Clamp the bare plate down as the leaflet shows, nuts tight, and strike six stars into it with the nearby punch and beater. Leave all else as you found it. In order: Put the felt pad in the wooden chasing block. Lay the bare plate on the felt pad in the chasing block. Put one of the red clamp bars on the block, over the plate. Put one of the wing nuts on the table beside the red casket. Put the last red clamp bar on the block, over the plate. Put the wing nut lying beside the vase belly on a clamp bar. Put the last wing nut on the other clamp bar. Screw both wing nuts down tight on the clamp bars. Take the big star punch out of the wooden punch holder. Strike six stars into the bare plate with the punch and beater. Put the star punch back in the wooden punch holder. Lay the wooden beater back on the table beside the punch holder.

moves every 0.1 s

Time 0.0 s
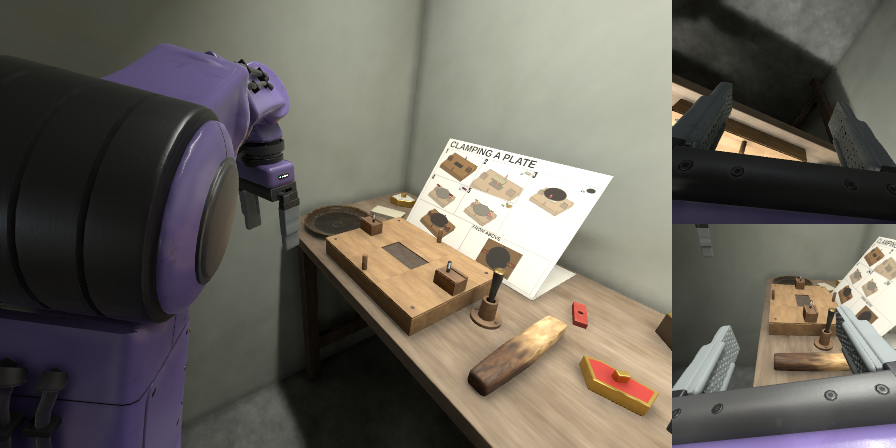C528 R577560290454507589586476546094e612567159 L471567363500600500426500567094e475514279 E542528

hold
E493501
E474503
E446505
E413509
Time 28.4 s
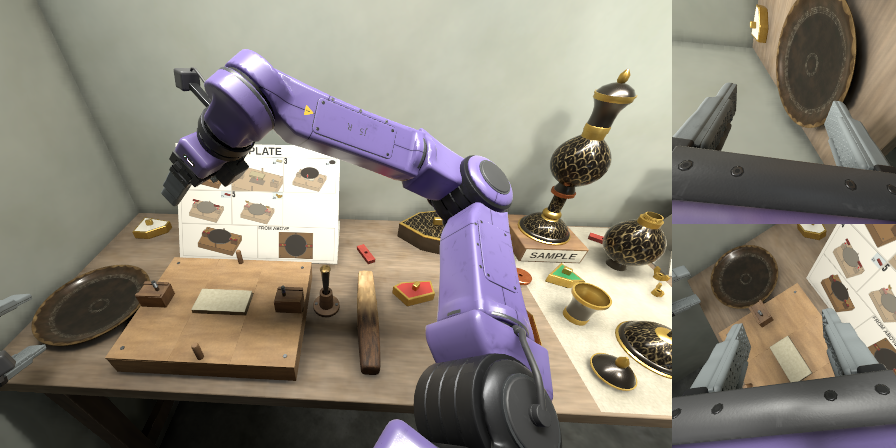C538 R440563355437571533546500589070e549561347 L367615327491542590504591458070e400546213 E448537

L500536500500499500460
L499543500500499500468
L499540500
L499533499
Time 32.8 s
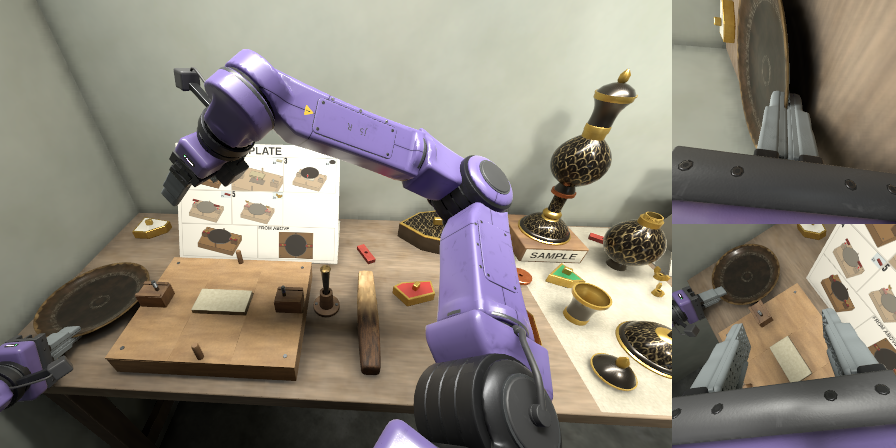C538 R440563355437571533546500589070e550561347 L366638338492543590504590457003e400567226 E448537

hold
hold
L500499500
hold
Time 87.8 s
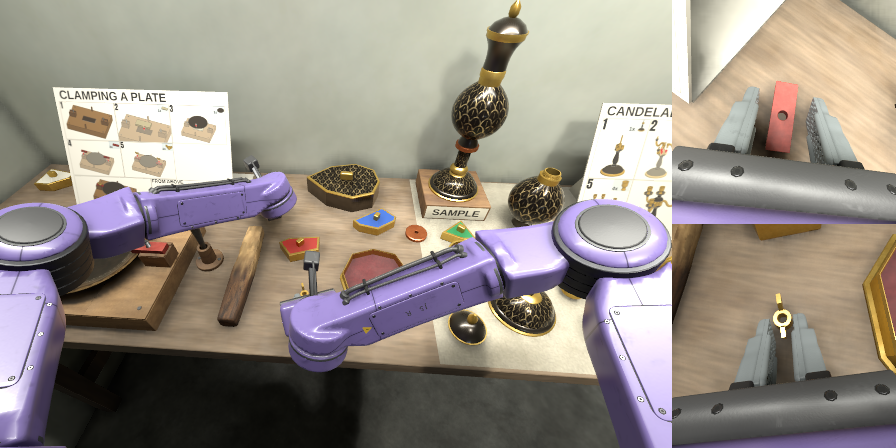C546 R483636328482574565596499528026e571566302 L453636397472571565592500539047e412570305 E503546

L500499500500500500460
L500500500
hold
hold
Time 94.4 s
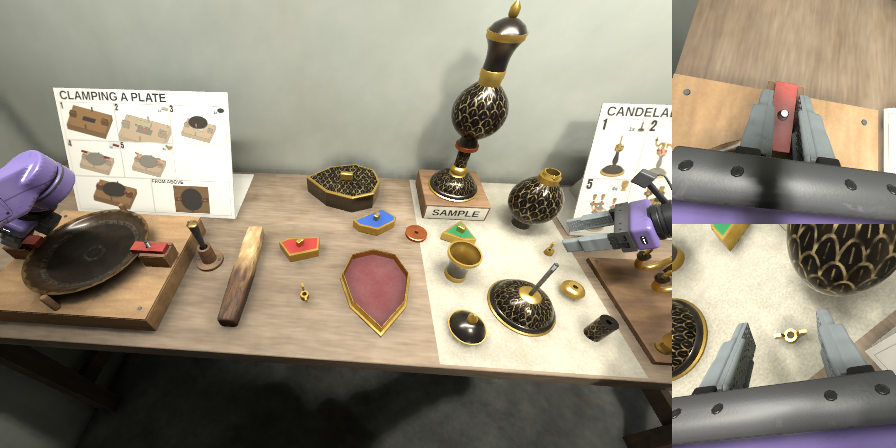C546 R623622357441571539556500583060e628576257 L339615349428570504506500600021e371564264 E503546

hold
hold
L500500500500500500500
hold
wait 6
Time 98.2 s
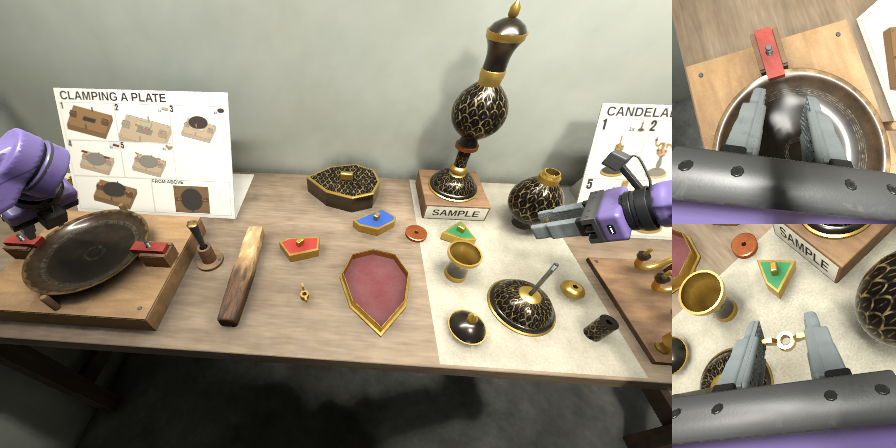C546 R596608352447571546565500576039e632574243 L362605347442579520551515585035e368564256 E503546

R432477485500506500500 L544497495492523496500
R433477485500506500500 L545499495492524496500
R433476484500506501500 L546500495493524496500
R433476484500506501500 L547500495493524496500
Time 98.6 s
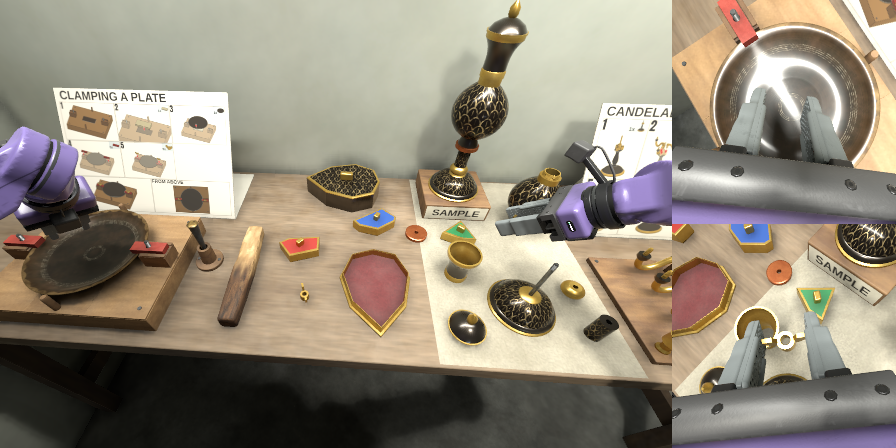C546 R575600347450571549570500572039e632573242 L376604346451583527571520567035e368565254 E503546

R433476484500507501500 L547500495493524496500
R432476485500507500500 L547500494493524496500
R433476485500507500500e492487529 L547501494493524496500
R433476485500506500500 L548501494494524495500
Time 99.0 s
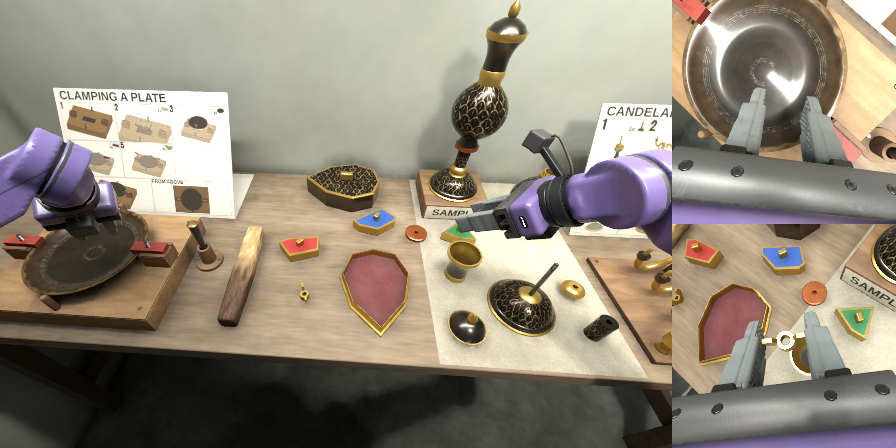C546 R553593342454571553575499566039e630569249 L391604344462587532587521545035e368564255 E503546

R435478484500506501500 L548501494494524495500
R442480486501505501500 L548500494495524495500
R453483489501505501500 L548500494495525496500
R470489493 L549500493496525496500
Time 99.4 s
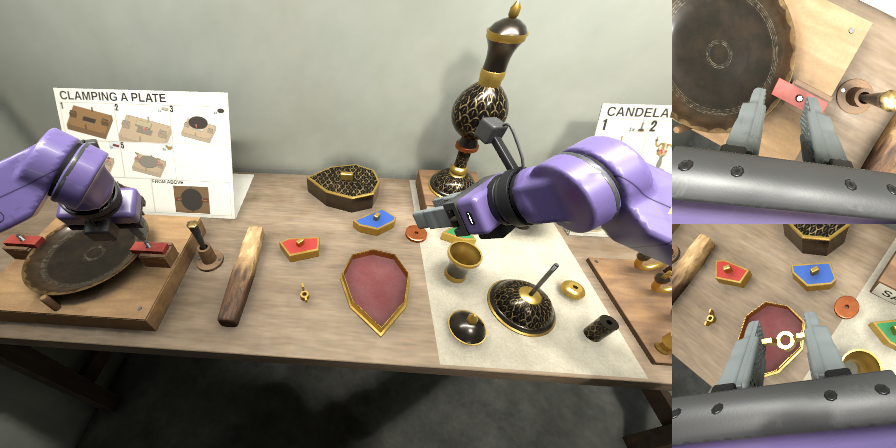C546 R535586338457571556579499562039e626563259 L406604342475591534596519520035e369562256 E503546

L549500493496525496500
R495498499 L549500493497525495500
L549500493497525495500
L549500493497525495500
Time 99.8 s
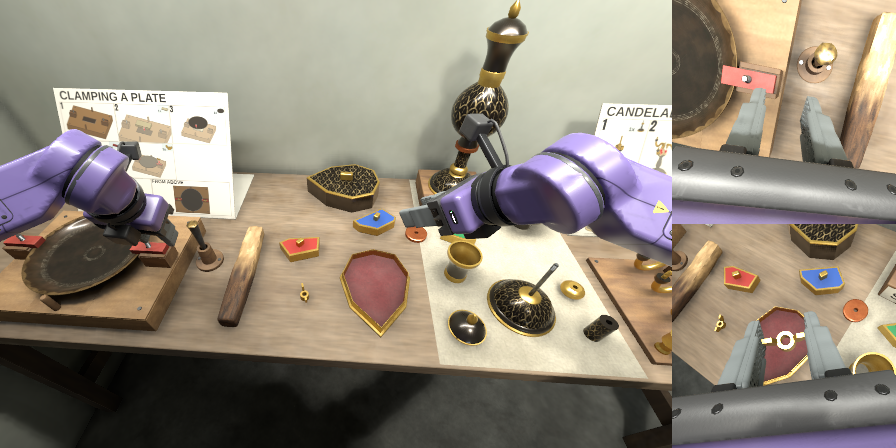C546 R531585337457570557580500560039e624562262 L421604340489593536599515492035e370559258 E503546

L549500493498525495500
L550500493498525495500
L551500493499525495500
L551499493499525495500
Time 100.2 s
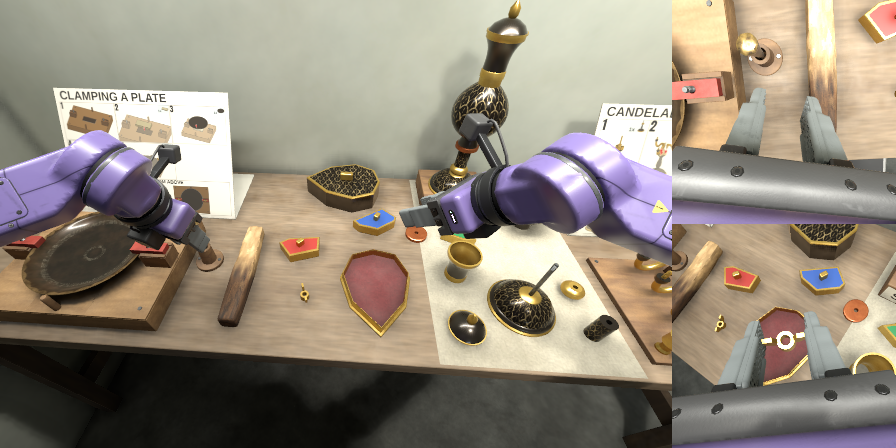C546 R531585337457570557580500560039e624562262 L437604337503594534593510465035e373556262 E503546

L550499492500525494500
L550499492500524494500
L550500492500524494500
L549503493501524494500
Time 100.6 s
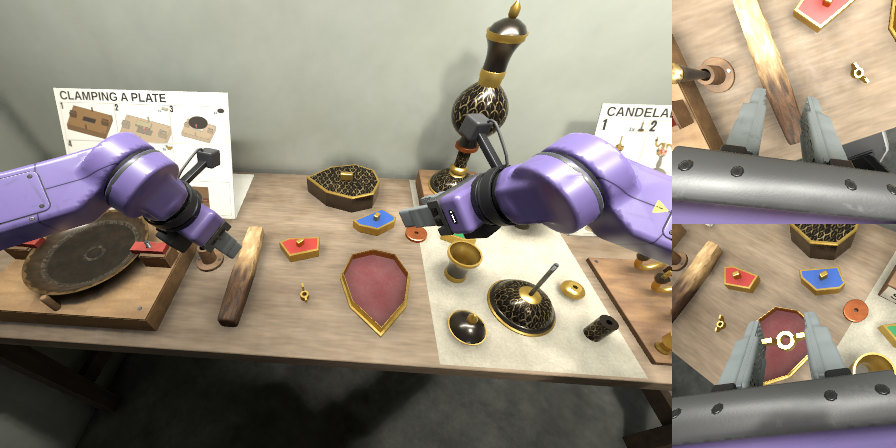C546 R531585337457570557580500560039e624562262 L452604335517593531581505442035e376552267 E503546

L548506493501525493505
L544511493502525493500
L541516493502525492509
L537523494503524492500
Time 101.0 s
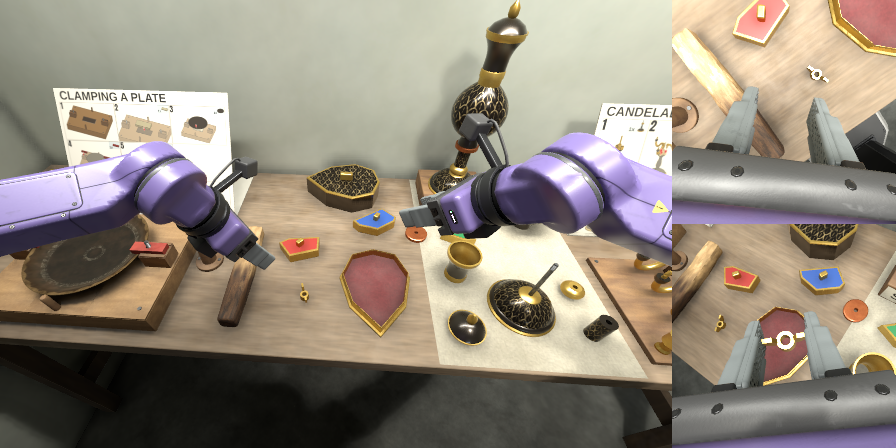C546 R531585337457570557580500560039e624562262 L467607332531592526563501422048e379552272 E503546

L534528495503524492508
L532533495504524492500
L530534495504523492504
L525532496503520492500
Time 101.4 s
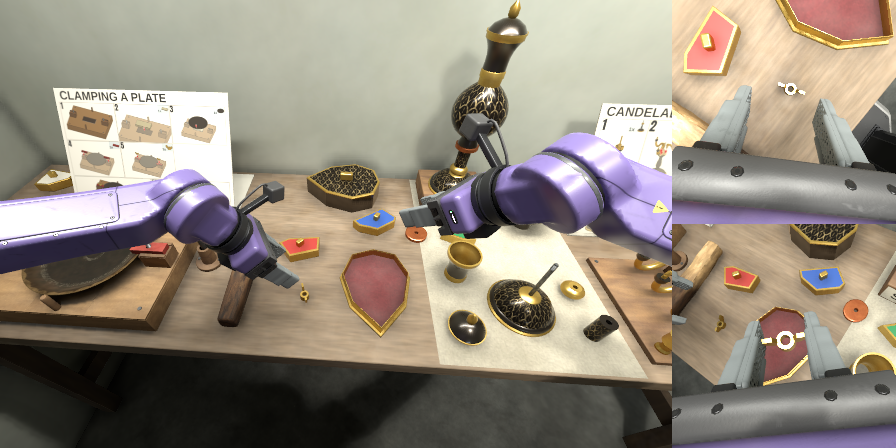C546 R531585337457570557580500560039e624562262 L477616330544588519541500409060e381556278 E503546

L519526497503516493500
L512518498502510496500
hold
hold
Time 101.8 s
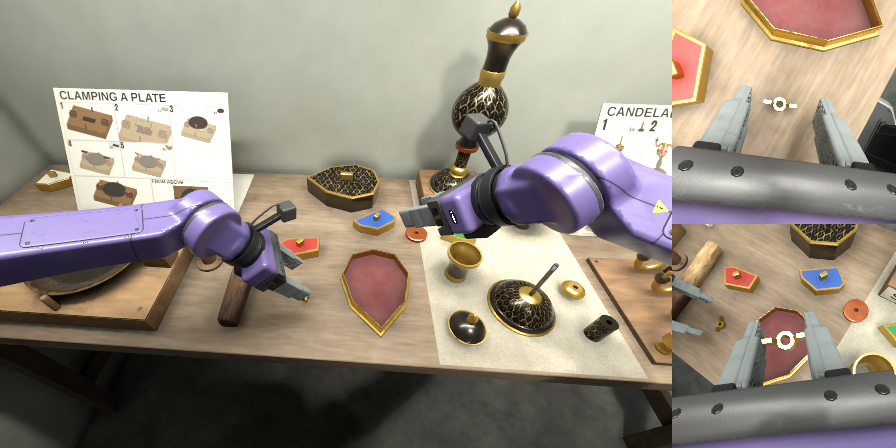C546 R531585337457570557580500560039e624562262 L482623329551585514527500404060e382559281 E503546

hold
hold
L501509501
L503518502
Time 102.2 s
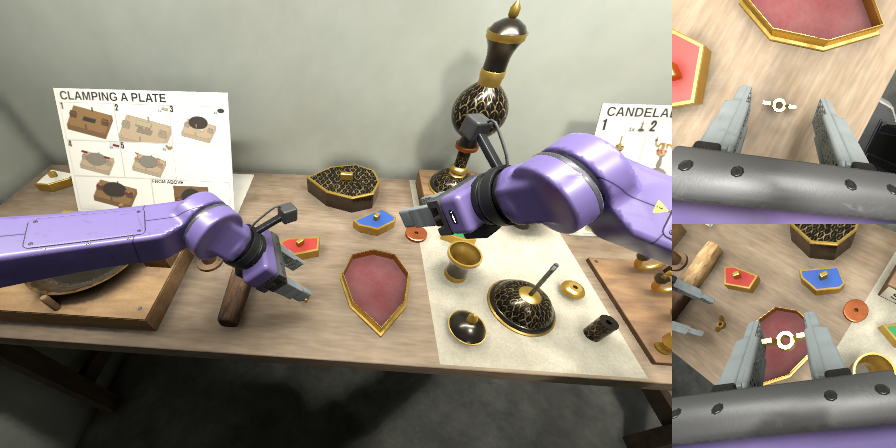C546 R531585337457570557580500560039e624562262 L483624330551585515527500404060e383559281 E503546

L504527502
L505530502
L505530502
L504527502
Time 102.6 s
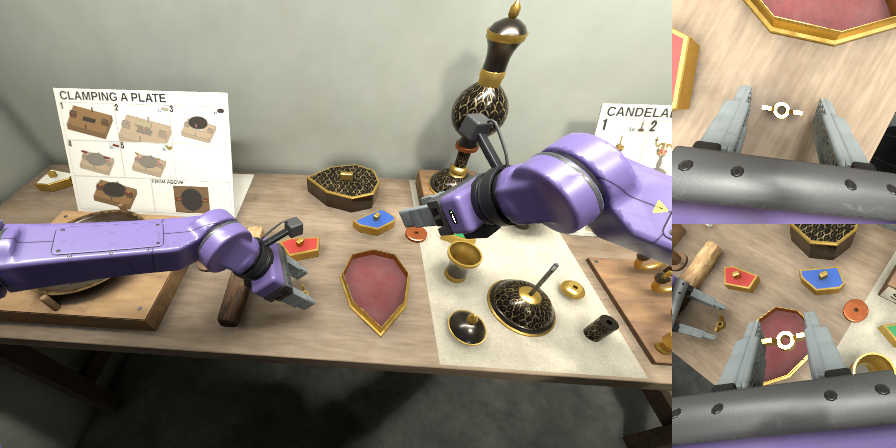C546 R531585337457570557580500560039e624562262 L484634330551585514527500404060e384562284 E503546

L503519501
hold
hold
hold
hold
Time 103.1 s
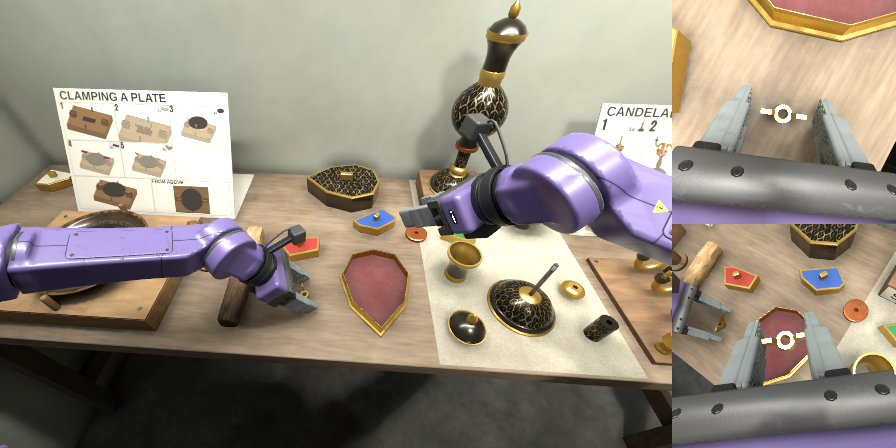C546 R531585337457570557580500560039e624562262 L485637330551585514527500404060e386563286 E503546

L500500500500500500470
hold
hold
hold
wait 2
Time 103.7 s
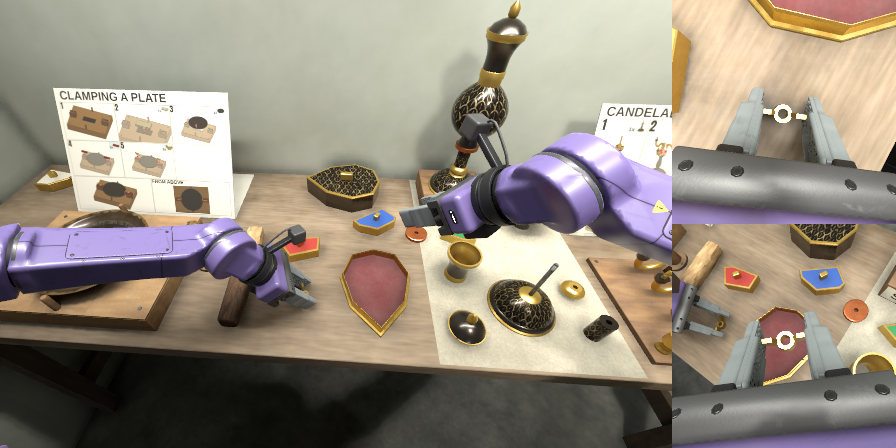C546 R531585337457570557580500560039e624562262 L485637330551585514527500404039e386563286 E503546

L500485500
L498471500500499500500
L495453501500494500500
L490444501499488500500
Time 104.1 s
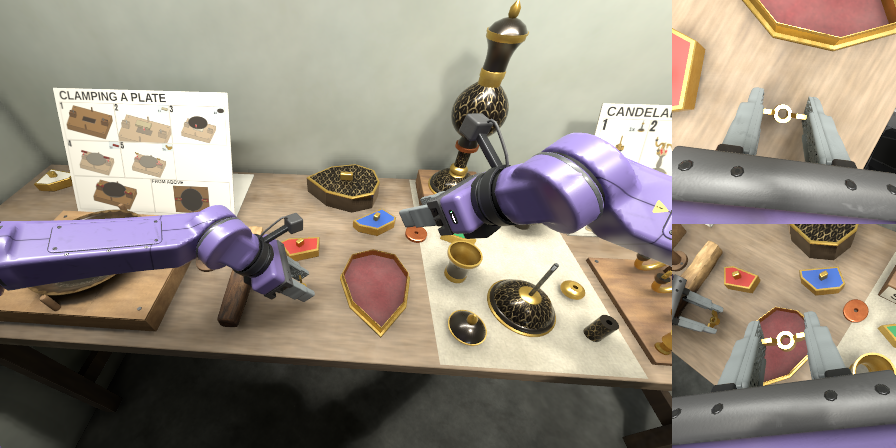C546 R531585337457570557580500560039e624562262 L484628331551585516530500405039e385561284 E503546

L486439502499483500500
L482438502499479500500
L481438502500478500500e488486476
L480438503500477500500
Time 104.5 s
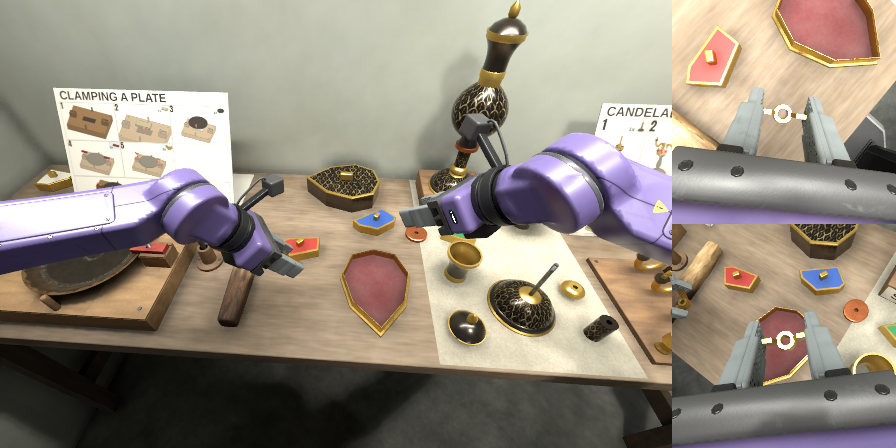C546 R531585337457570557580500560039e624562262 L478609331546585526550500413039e381555277 E503546

L480438503500477500500
L481440503499478500500
L483448502499481501500
L487458502500485501500
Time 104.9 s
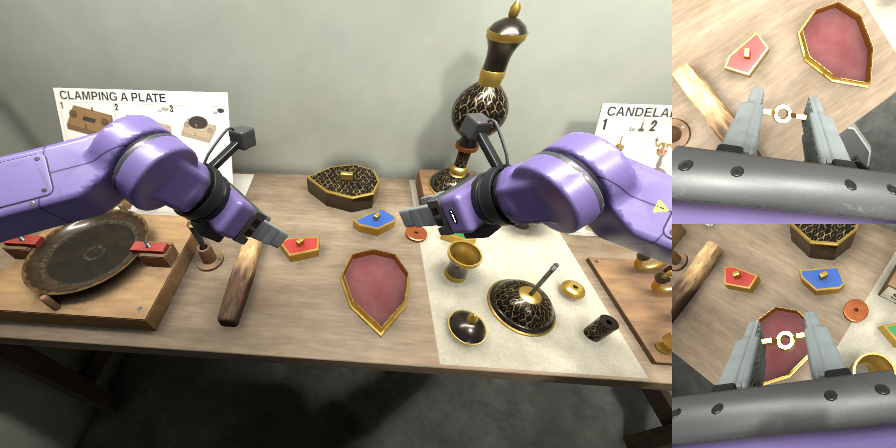C546 R531585337457570557580500560039e624562262 L473591332539585536568499427039e379551271 E503546

L491474501500490501500
hold
hold
hold
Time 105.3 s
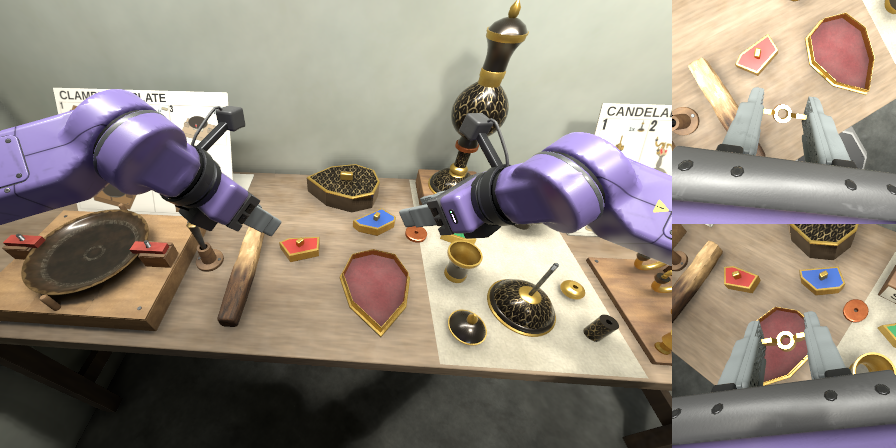C546 R531585337457570557580500560039e624562262 L471586333536585538573500432039e379548269 E503546

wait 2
B496500505
B490500514
L500499499 B482500525
L499498497 B474499536
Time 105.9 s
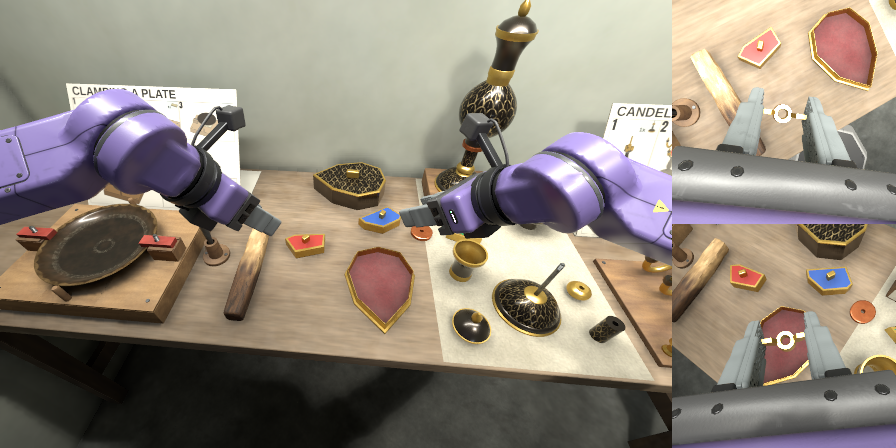C546 R530585337457571556580500560039e624562261 L471586332536585538573500432039e379548268 E503546

B466499546
R498499498 B459498555
L499499498 B454497561
L499499498 B449497569
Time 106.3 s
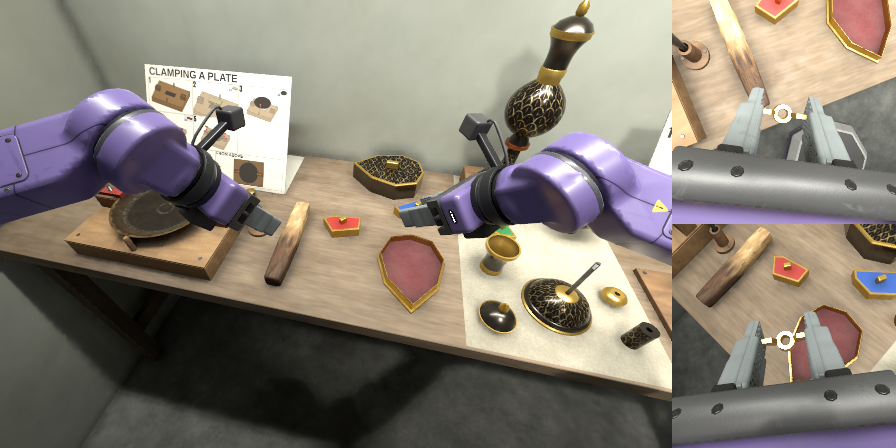C546 R530585337457571557580500560039e624562262 L471586333536585538573500432039e379548269 E503546

B444496574
R500499499 B440496579
R500499499500499500500 L500499498 B437495584
B435495585
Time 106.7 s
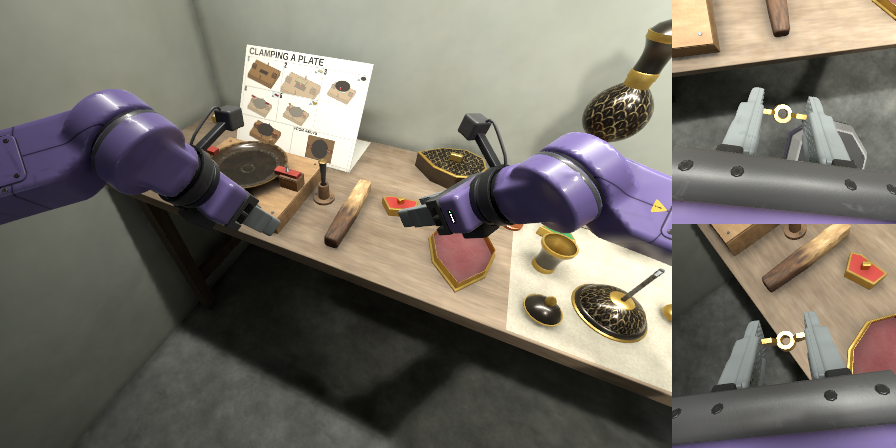C546 R530585337457571557580500560039e624561262 L471586332536585538573500432039e379548269 E503546

L500500499500499500500 B435495587
B435495586
B436495585
B438495582
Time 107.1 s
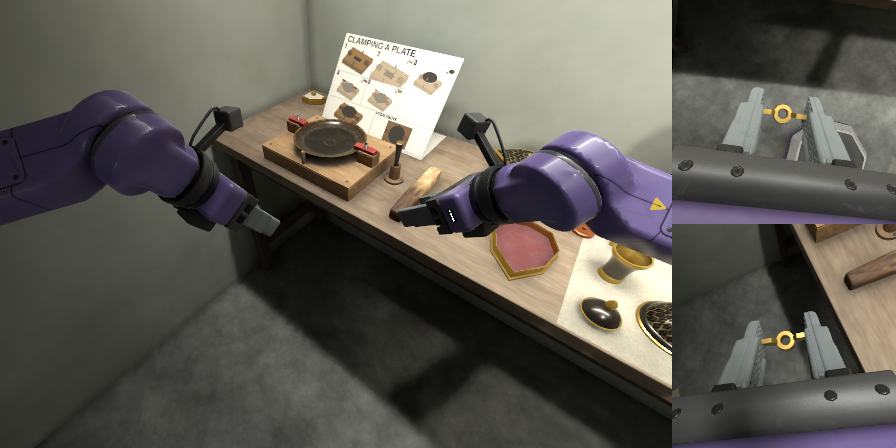C546 R530585337457571556579500561039e624561262 L470586332536585538573500432039e379549269 E503546

L501499500 B441495578
B445496572
B450496565
R502500500 L502500501 B456497557
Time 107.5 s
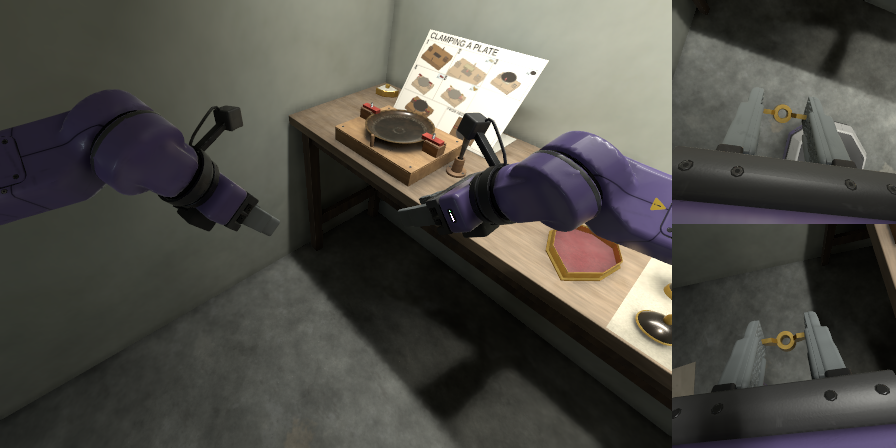C546 R530585337457571556579500561039e624561263 L471586333536585539573500432039e379549269 E503546

B462497549
B469498539
L502500501 B477498530
R502501501 L502500501500501500500 B484499519
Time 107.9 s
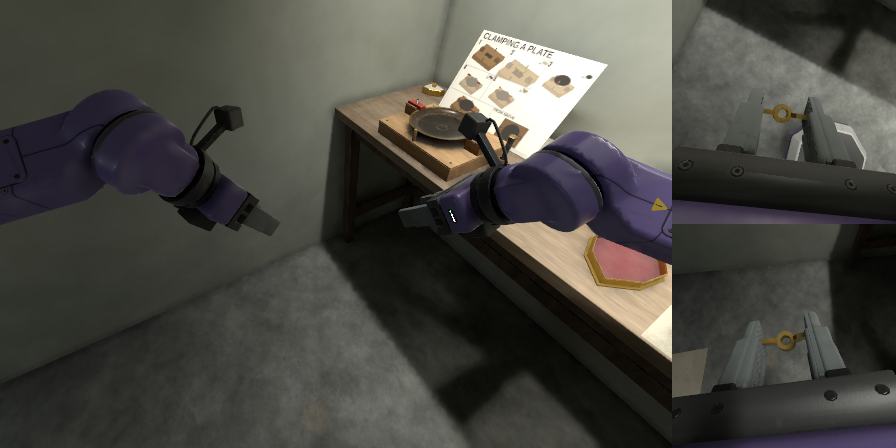C546 R530585337457571556579499561039e624562263 L471586333536585539574500432039e379548270 E503546

L502501502 B492499510
R502501501500501500500 L502501502 B500499503
B510499497
B518499493
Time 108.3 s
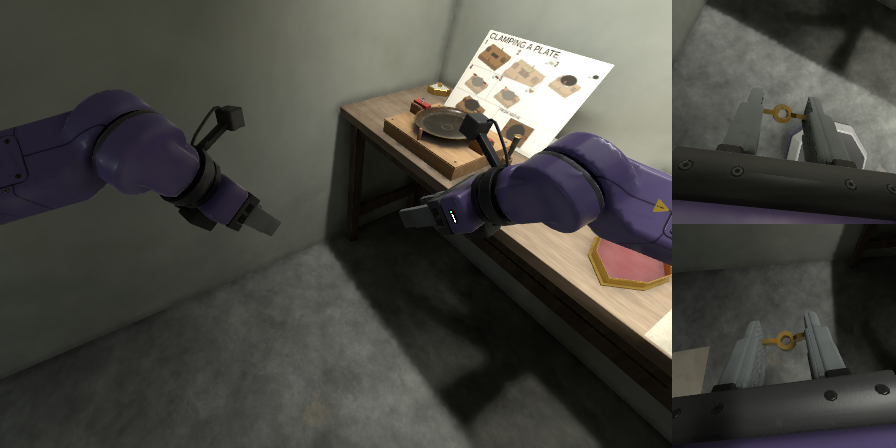C546 R531585337457570557580499560039e624562263 L471586333536585539573500432039e379548270 E503546

B527499490
B535499488
B543499483
B550499478
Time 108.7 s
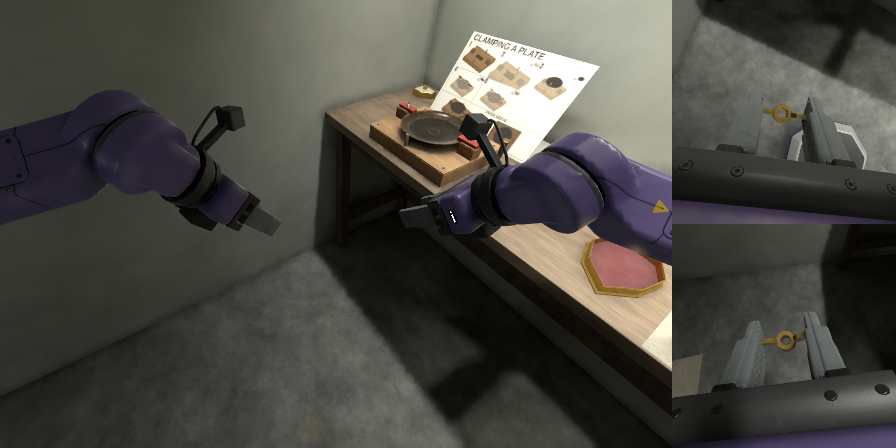C546 R531585337458571557580499560039e624562263 L471586333536585539573500432039e379548270 E503546

R501501502 B556498473
B562498469
R502501501 B567498466
B571498465
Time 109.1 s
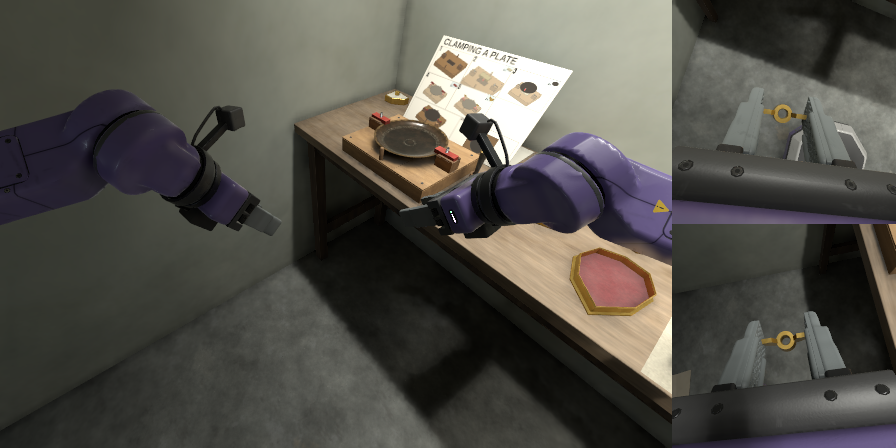C546 R531585337458571557580499560039e624562262 L471586333536585539573500432039e379548270 E503546

L501500501 B574498461
B576497460
B577497459
B577497459
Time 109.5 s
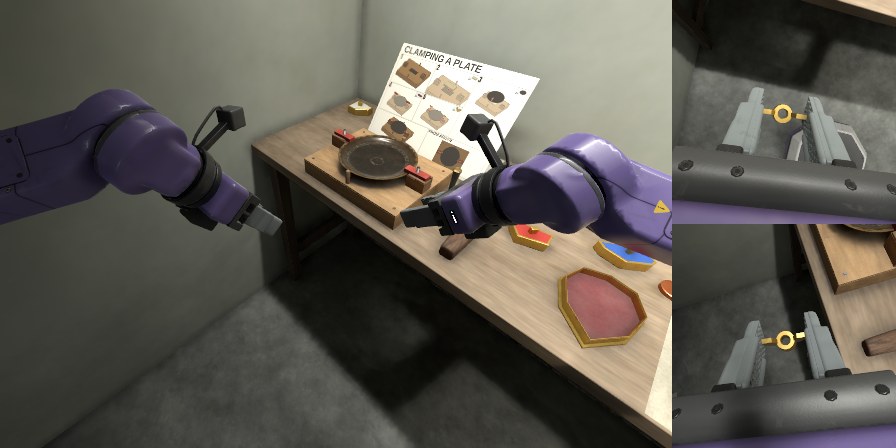C546 R531585337458571557580499560039e624562262 L471586333536585538573500432039e379548269 E503546

B575498460
B573498461
R500499499 B570498462
B566498463
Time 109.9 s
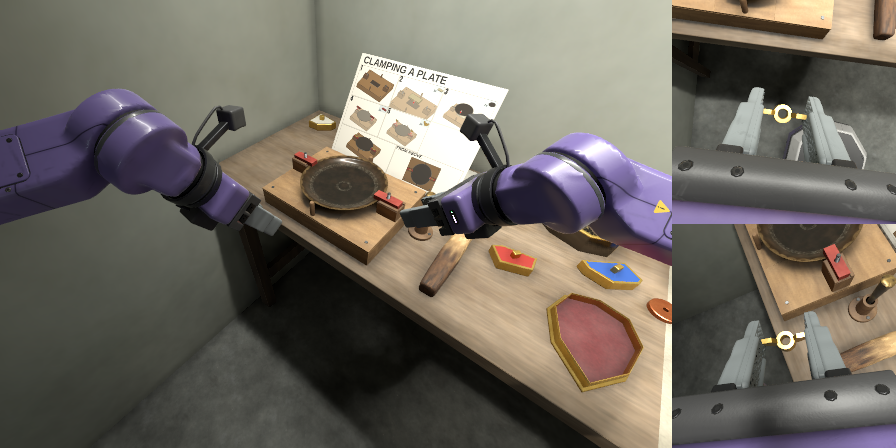C546 R531585337458571557580499560039e624562262 L471586333536585538573500432039e379548269 E503546

B561498466
B555499470
B548499474
B540499478
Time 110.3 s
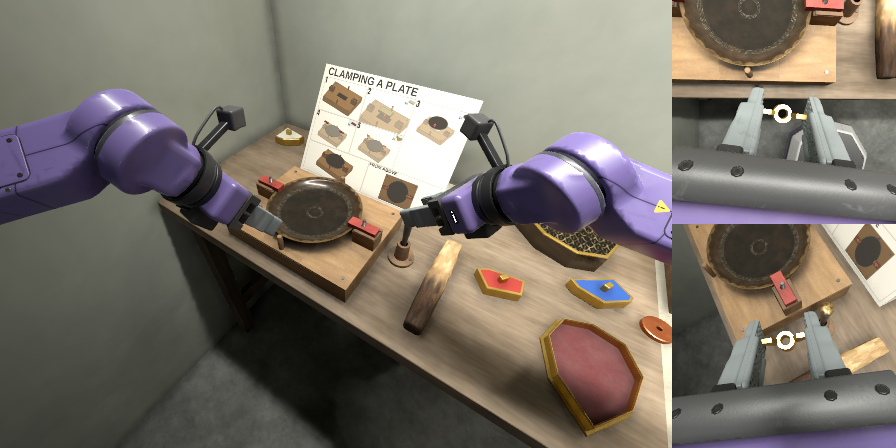C546 R531585337458571557580500560039e624562261 L471586333536585538573500432039e379548269 E503546

B533499481
R500499498 L499499498 B525500487
L499499498 B516500492
B507500496
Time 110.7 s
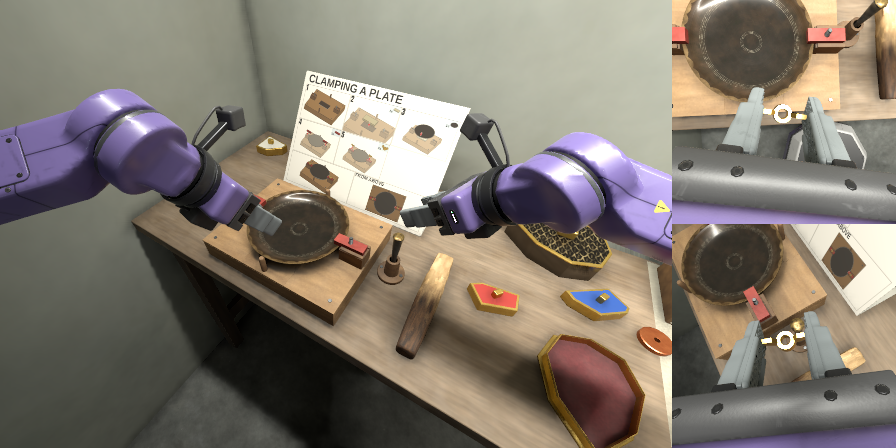C546 R531585337457571556580500560039e624562261 L471586332536585538573500432039e379548268 E503546

hold
hold
R500499499
hold
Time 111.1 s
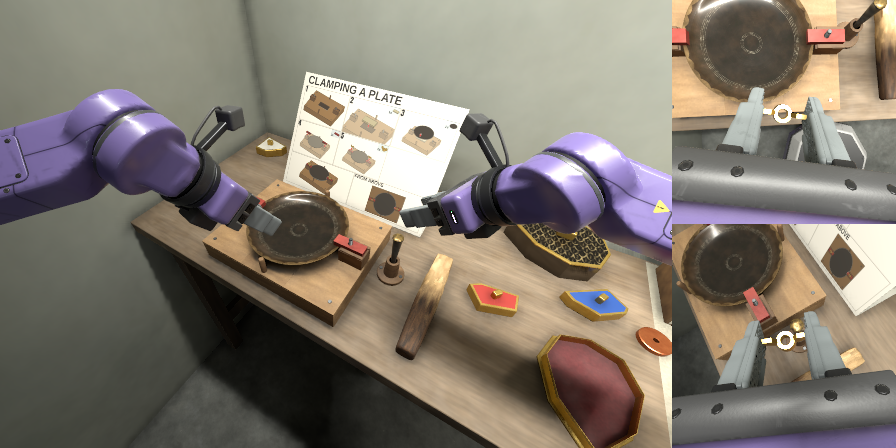C546 R531585337458571557580499560039e624562262 L471586333536585539573500432039e379548269 E503546

hold
hold
hold
R490509503500496500500 L495505511500495500500
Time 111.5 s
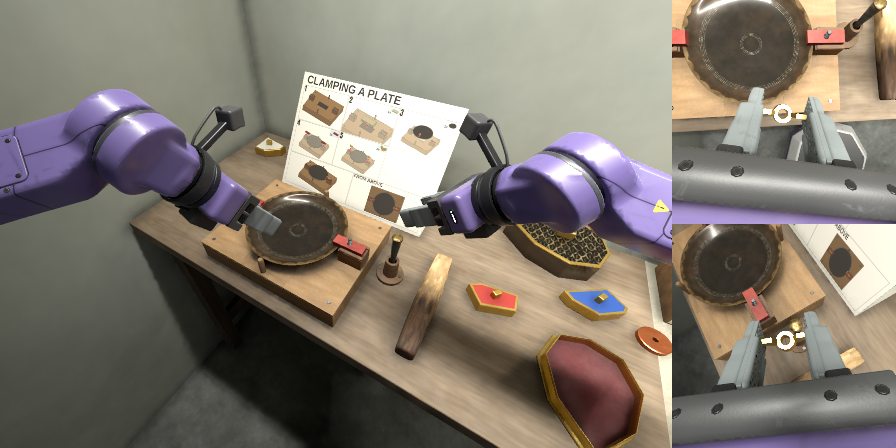C546 R531585337458571557580499560039e624562262 L471586333536585538573500432039e379548269 E503546

R480519507500492500500 L489512524500490500500
R467532512500486500500 L481520539500484500500
R460539515500483500500 L476525548500481500500
R456542516500482501500 L474526553500479500500
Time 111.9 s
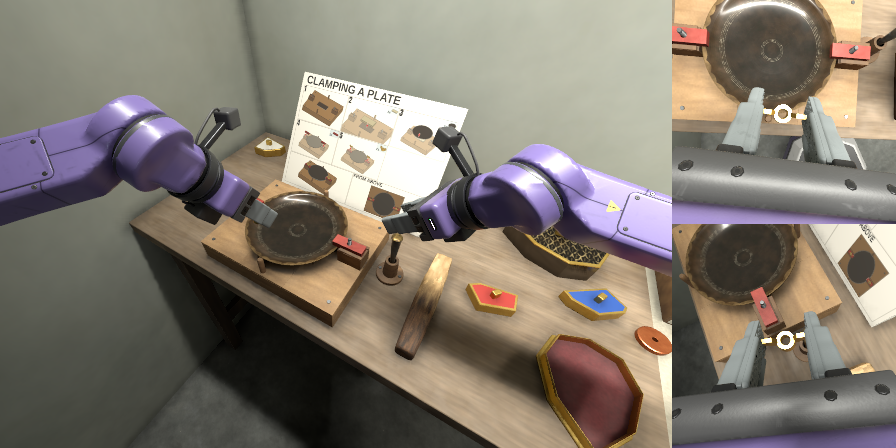C546 R523593340452571551572499569039e621563269 L467591342531585543581499442039e380549271 E503546

R456542515500482501500 L474527554501478500500
R462537512500484501500 L474527555501477500500
R470530510500487500500 L473527555501477500500
R481519506500491500500 L472527554501477500500
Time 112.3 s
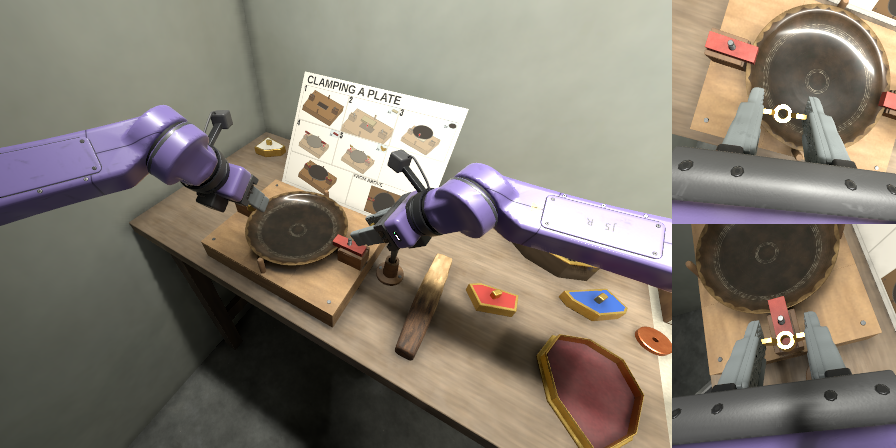C546 R510605344443571541559500581039e614566278 L459599359520585549593499463039e384549277 E503546

R490510503 L473526552501478501500
L477523545501481501500
L482518536501485501500
L489511522501490500500
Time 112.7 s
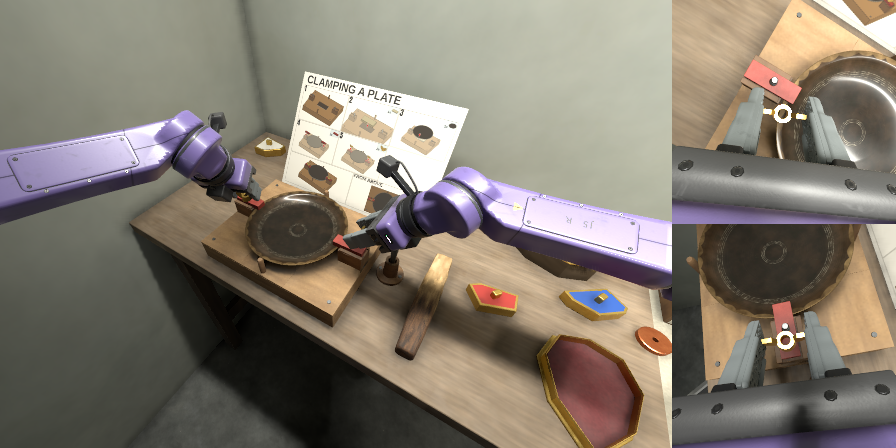C546 R508607345441571539555500583039e612567281 L451607374509585552599500484039e389550284 E503546

hold
L498502504500498500500
hold
L500500500
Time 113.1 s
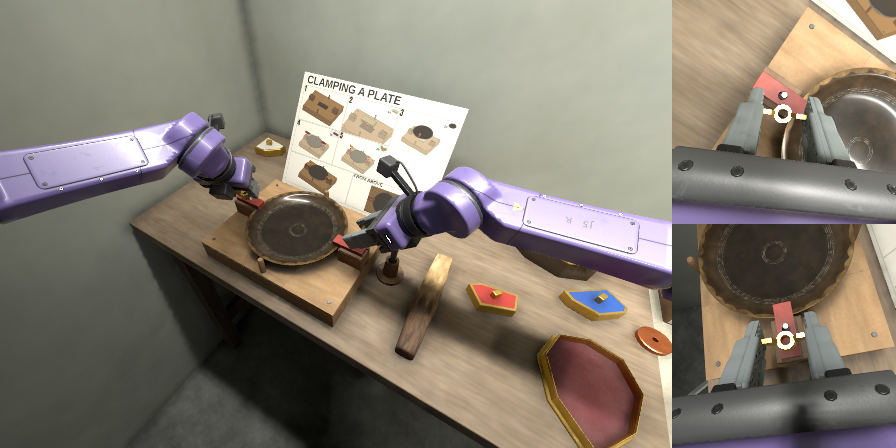C546 R508607345441571539555500583039e612567281 L450608377506585553599500488039e391550286 E503546

hold
L500500501
L500500503
L501501506
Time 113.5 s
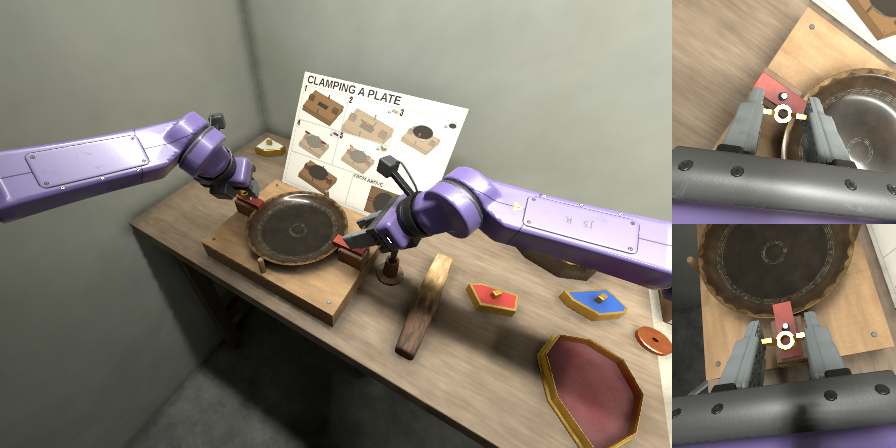C546 R508607345441571539555500583039e612567281 L450609378506585553599500488039e391550286 E503546

L501501507
L501502508501500499500
L501502507
L500502507
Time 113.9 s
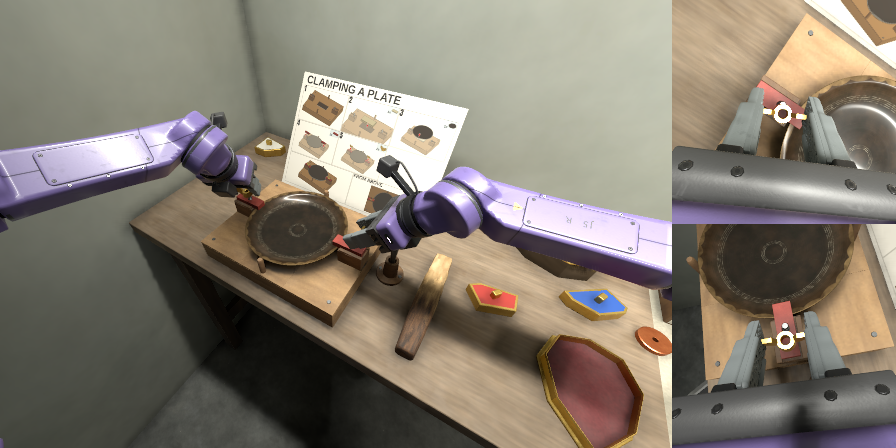C546 R508607345441571539555500583039e612567281 L450609380507585553599500488039e392551287 E503546

L500502507
L500503506
L501505504
L500506502
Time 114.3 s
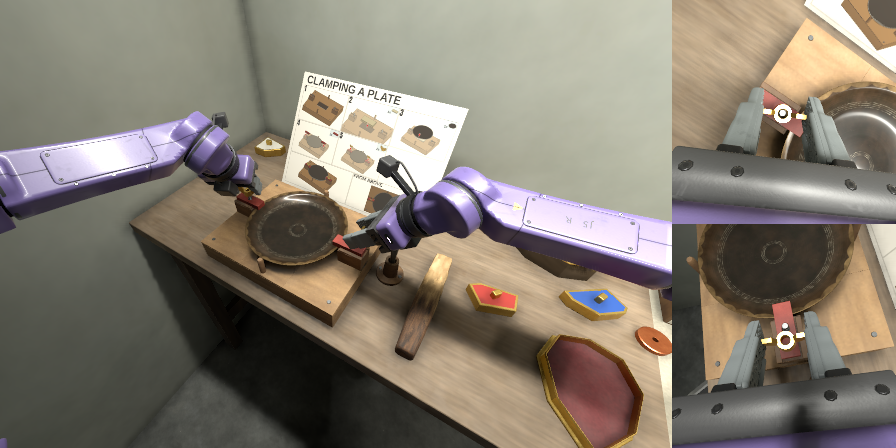C546 R508607345441571539555500583039e612567281 L450610382507584553599499488039e393551288 E503546

L500507500
L500508500
L500507499
L500505500
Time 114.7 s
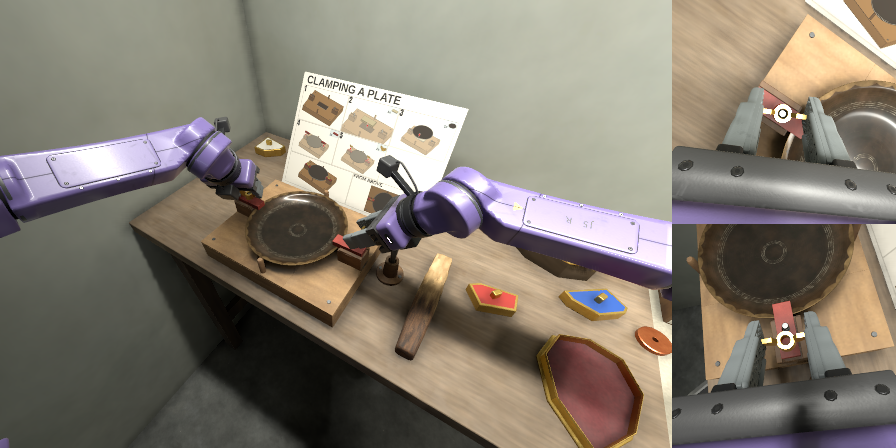C546 R508607345441571539555500583039e612567281 L450612382507584553599500488039e393552289 E503546

hold
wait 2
R497501502
R495502503
R494502504
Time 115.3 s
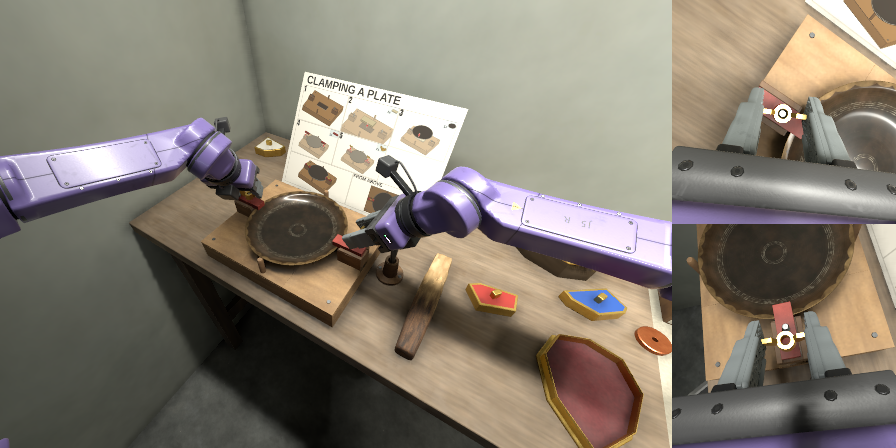C546 R507607345441571539555500583039e612567281 L450612382507584553599500488039e393552289 E503546

R494502504
R494502504
R493502504
R493502505
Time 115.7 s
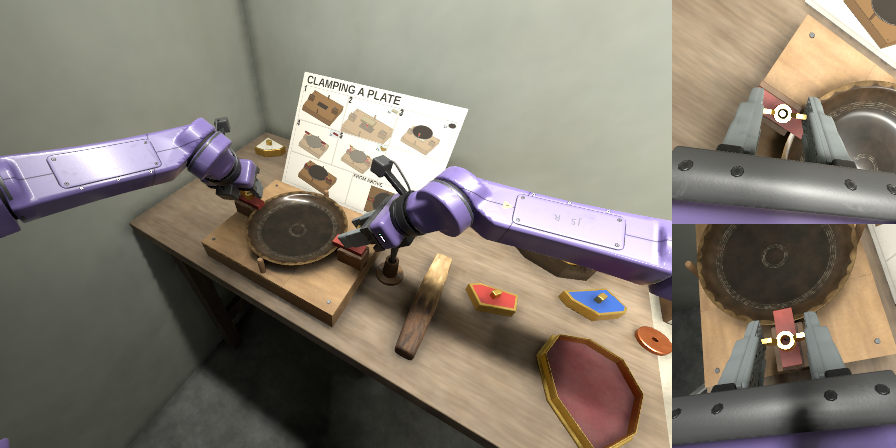C546 R505608346441571539555500583039e610568283 L450612382507584553599500488039e393552289 E503546

R493502505500500499500
R495503504
R497505502
R499506501
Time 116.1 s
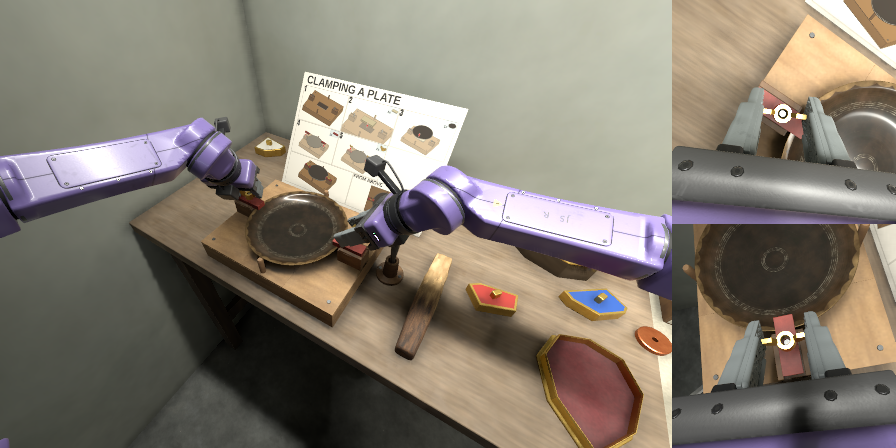C546 R503609348442571539555500583039e608567285 L450612382507584553599500488039e393552289 E503546

R500507500
R500507500
R500507500
hold
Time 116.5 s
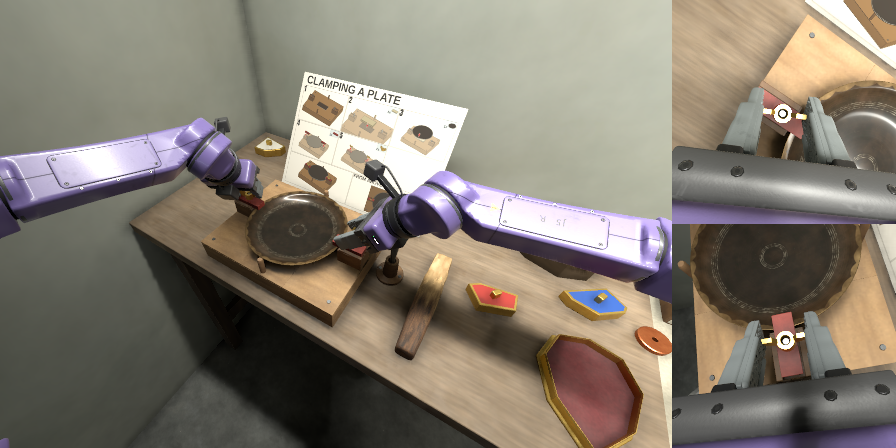C546 R503611348442571539555499584039e608568285 L450612382507584553599500488039e393552289 E503546

hold
hold
L500500500
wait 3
R499502500499500500515 L499501500500500500515
L499502500
